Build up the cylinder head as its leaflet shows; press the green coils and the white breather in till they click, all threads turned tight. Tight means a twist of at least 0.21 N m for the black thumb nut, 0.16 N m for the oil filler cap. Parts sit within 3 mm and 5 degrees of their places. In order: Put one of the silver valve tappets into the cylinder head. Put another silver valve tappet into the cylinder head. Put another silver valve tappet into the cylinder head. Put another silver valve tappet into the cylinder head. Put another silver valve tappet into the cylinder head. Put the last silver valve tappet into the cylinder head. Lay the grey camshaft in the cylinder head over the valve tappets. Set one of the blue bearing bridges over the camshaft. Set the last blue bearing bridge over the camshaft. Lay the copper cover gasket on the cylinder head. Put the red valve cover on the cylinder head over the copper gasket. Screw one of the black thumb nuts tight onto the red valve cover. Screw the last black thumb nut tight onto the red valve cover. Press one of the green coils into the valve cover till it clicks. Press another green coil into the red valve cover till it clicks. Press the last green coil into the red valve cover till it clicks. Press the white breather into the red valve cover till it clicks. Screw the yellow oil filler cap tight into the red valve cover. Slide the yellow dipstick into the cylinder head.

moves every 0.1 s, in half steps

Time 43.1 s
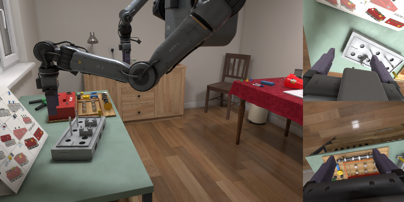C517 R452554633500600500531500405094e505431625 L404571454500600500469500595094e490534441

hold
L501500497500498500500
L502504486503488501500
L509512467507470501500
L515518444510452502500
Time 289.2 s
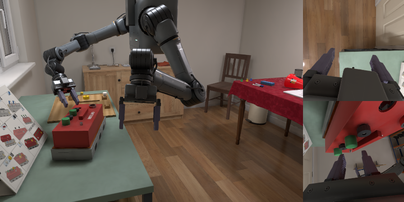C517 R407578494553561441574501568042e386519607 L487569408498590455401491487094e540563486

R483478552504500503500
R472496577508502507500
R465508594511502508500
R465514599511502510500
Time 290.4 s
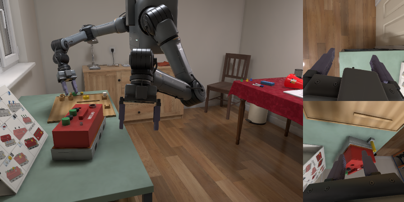C517 R384585558535583456578501563042e387506653 L487569408497590456401491488094e540563486

R462518602513502509500
R462516602513502509500
R463516604513504509500
R465516603513504509500
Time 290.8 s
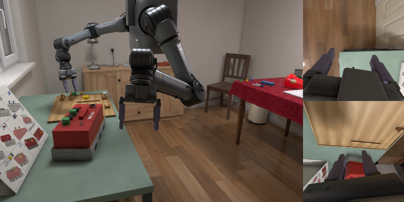C517 R376588581528589463579500561042e392503665 L487569408498590456401491488094e540563486

R464516601513502509500e522478541
R461516600513502509500
R462516602513504509500
R463516604513504509500
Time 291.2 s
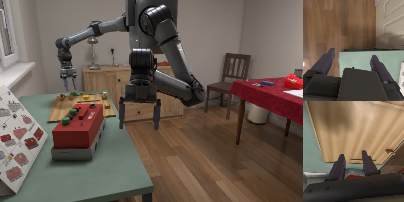C517 R367592604521594472581500559042e397499674 L487569408498590456401491488094e540563486

R465516603513502509500
R462516602513502509500
R462516602512502507500
R463516604513504509500
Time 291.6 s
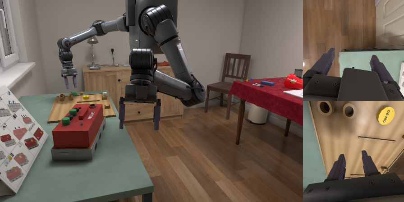C517 R359595627514597481582500558042e402498681 L487569408498590456401491488094e540563486

R465514603513504509500e518492520
R465514603513502509500e514490516
R460514603513502509500e514492511
R463516604513504509500
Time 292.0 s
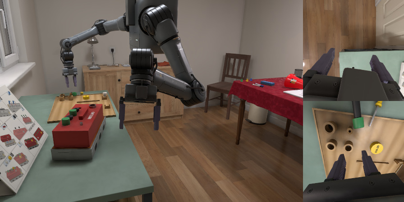C517 R351598650507599490583500556042e406496684 L487569408498589455401491488094e540563486

R465516603513504509500
R464516601513502509500
R468524591512502507500
R473532575509502505500
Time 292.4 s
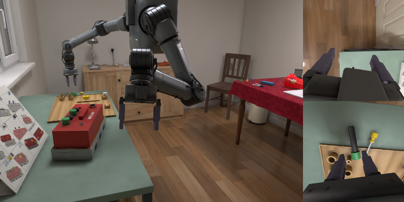C517 R343603672501600499584500554042e406498685 L487569408498590456401491487094e540562486

R482538546
R492538520
R497524504501500502500
hold
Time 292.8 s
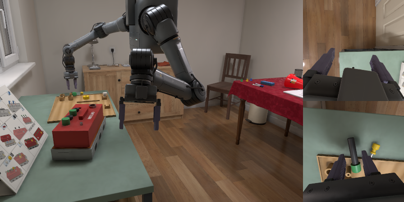C517 R342610676500600500584500554042e404501682 L487569407498589455401491487094e540562486

hold
hold
R507484486
R514472473
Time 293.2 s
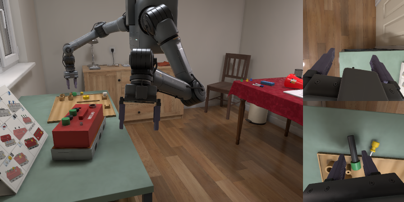C517 R343607674500600500584500554042e405500683 L487569408498590455401491488094e540562486

R513484476
R510502484
R506506490
hold
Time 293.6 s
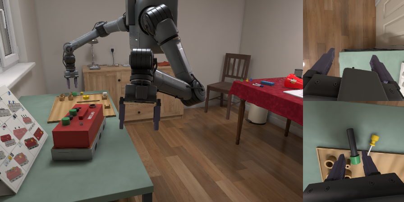C517 R344607671500600500584500554042e406499684 L487569408498590455401491487094e540562486

hold
hold
R501518502
R499536503497498499500
R500542500
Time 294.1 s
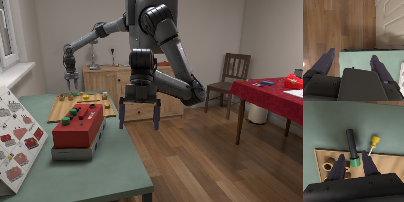C517 R344611671500600499584500555042e405501683 L487569408498590455401491487094e540562486

R500540500e486510485
R498536501e486512484
R497526499
R501516502
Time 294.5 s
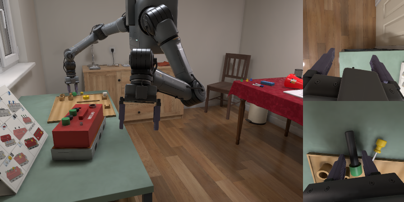C517 R344618671501600499584500555042e403504680 L487569408498590455401491487094e540563486

hold
R500500500
R499500498500500500493
hold
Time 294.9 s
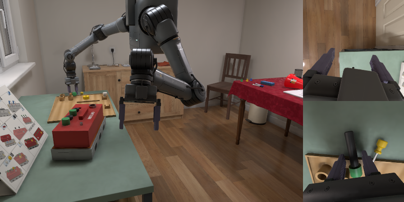C517 R344619671501600499584500555042e403505680 L487569408498590455401491487094e540563486

R500500500
hold
hold
R500500500500500500493
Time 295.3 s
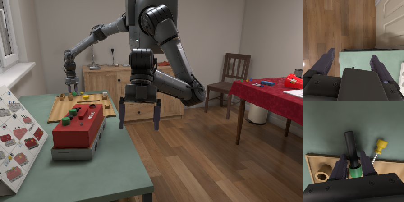C517 R344619671501600499584500555029e403505680 L487569408498590455401491487094e540563486

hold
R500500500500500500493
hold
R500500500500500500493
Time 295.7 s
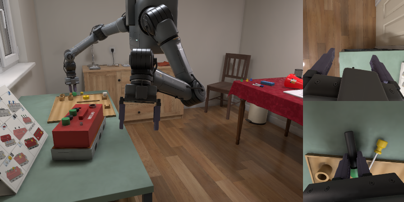C517 R344619671501600499584500555020e403505680 L487569408498590455401491487094e540563486

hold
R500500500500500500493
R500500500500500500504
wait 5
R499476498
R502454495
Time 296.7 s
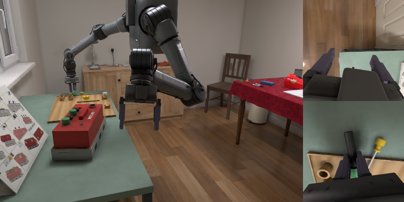C517 R344616671500600499584500555020e403504681 L487569407498589455401491488094e540563486

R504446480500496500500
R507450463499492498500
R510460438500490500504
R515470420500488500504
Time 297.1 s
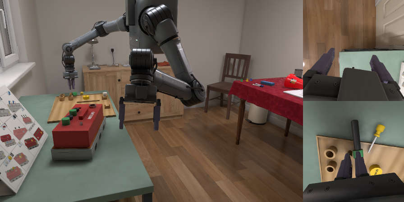C517 R346606661500600499580501560014e406499684 L487569408498590456401491487094e540563486

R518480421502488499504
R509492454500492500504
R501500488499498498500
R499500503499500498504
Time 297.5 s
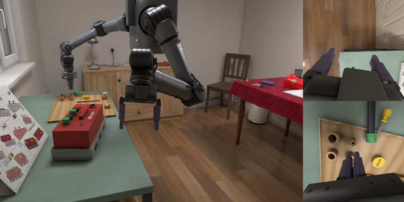C517 R348604652501600499577500564008e404498682 L487569408498590455401491487094e540563486

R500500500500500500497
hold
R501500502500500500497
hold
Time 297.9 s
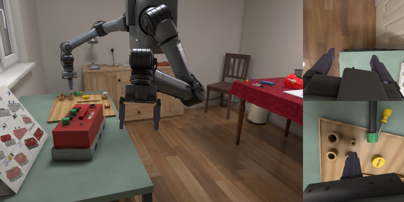C517 R348604652501600499577500564000e404498683 L487569408498590455401491487094e540563486

R500498500500500500521
R499490498
R500480500500500500536
R500476500
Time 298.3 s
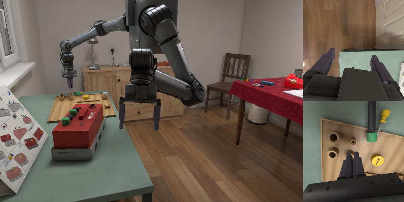C517 R348601652501600499577500564014e405498683 L487569408498590455401491488094e540563486

R500480500
hold
hold
hold
hold
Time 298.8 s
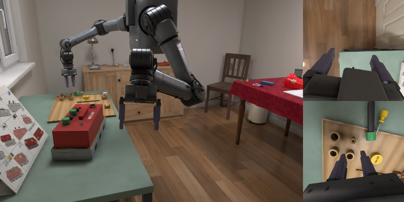C517 R348599652501600499577500564036e405497684 L487569408498590455401491487094e540563486

R509502514513500505500
R516504525527500510505
R521504530532502511500
R519504531532502511508
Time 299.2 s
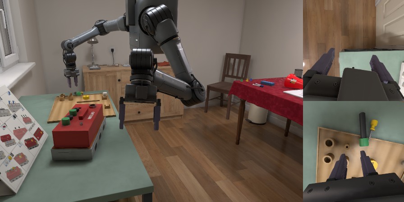C517 R351600658494598519578493562040e406497684 L487569408498590455401491487094e540563486

R520504533534500511500
R519506531535500512500
R518510529535502512500
R515514526534500511500
